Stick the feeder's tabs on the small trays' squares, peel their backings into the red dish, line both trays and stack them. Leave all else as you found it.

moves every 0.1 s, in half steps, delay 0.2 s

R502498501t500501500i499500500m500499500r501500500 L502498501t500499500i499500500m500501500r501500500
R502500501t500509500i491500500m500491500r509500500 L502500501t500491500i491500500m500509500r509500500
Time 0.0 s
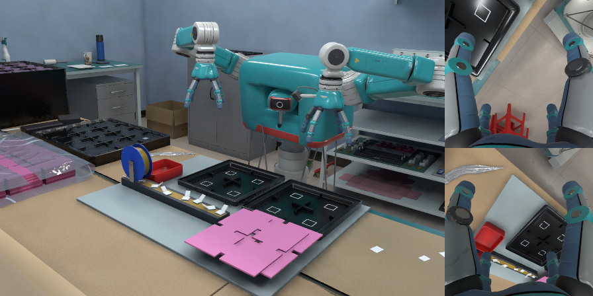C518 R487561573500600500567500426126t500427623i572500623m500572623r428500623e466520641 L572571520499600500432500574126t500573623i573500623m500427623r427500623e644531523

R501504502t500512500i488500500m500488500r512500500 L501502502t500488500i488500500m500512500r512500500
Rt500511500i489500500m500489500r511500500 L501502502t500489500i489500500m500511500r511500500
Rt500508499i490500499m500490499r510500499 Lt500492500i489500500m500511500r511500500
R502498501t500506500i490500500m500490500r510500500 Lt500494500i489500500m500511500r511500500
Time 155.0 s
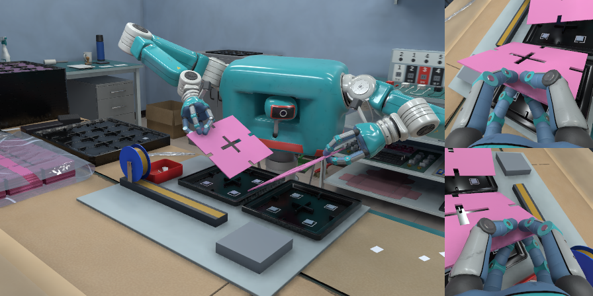C518 R487572521521548415408538499008t500488623i509500623m500510622r493500623e426516609 L566572479411546504485464592006t500511622i511500622m500491622r492500622e667566521

R498498501i495498498r504498498 Lm499502499
Ri495498497r504498498 L501494504m499502499
Ri495498497r504498498 Li499500500m499502499
Ri495498497r504498498 Lm499502499
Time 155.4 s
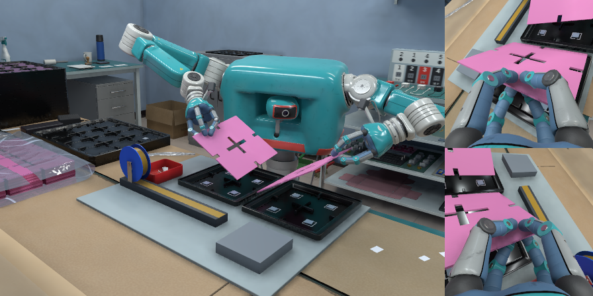C518 R490573520524549416408539496008t500488623i509500623m500510622r493500623e427517608 L570572480411546502483463591006t500511622i511500622m500491622r492500622e671566526

Ri495498498r504498498 Lm499502499
Ri495498498r504498498 Li498500499m499502499
Ri495498498r504498498 Lm499502499
Ri495498497r504498498 Lm499502499 B500500500
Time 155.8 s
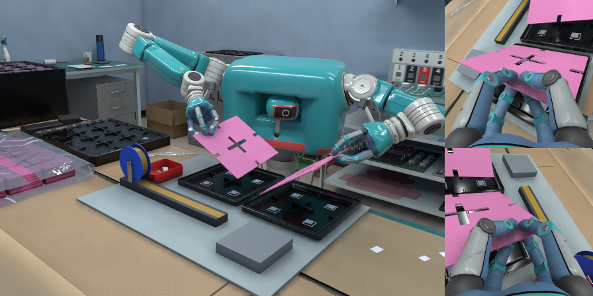C518 R490572521524548416408539496008t500488623i509500623m500510622r493500623e427516608 L570572481411546502483463591006t500511622i511500623m500491622r492500622e670566526

R502508501497500503500i495498497r504498498 L499508502499500502500m499502499
R504526499493502509500i495498497r504498498 L496524505500498506500
R505542497492504512500i495498498r504498498 L494540507499496510500m499502499
R507548498492504514500i495498498r504498498 L494548507499496512500m499502499
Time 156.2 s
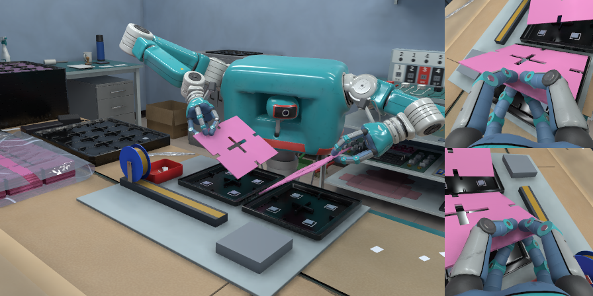C518 R490573521523548415407538496008t500488623i509500623m500510622r493500623e427517607 L570573481411546502483464592006t500511622i511500623m500491622r492500622e671566526

R506542500493502510500i495498498r504498498 L494542507500498508500m499502499
R504532499i495498497r504498498 L496532505m499502499
R499526502501502498500i495498497r504498498 L500528500502498501500m499502499
R496528507502506492500i495498497r504498498 L507528496507496498500m499502499
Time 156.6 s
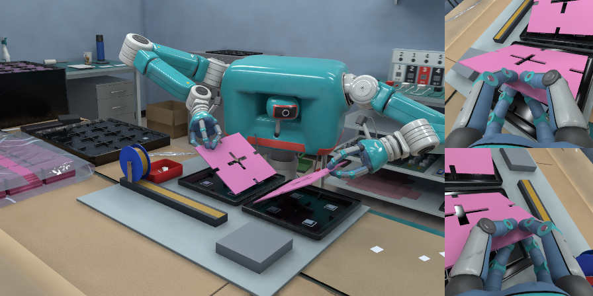C518 R492583520517545412404529496008t500488623i509500623m500510622r493500623e427526600 L569582482408539500483462591006t500511622i511500623m500491622r492500622e671574529

R491530510504508485500i495498498r504498498 L510530494510494494500m499502499
R489530511509510482500i495498498r504498498 L512530493511492489500m499502499
R487530511514512481500i495498498r504498498 L513530491514490485500m499502499
R489530509516512481500i495498497r504498498 L513530491514490485500m499502499
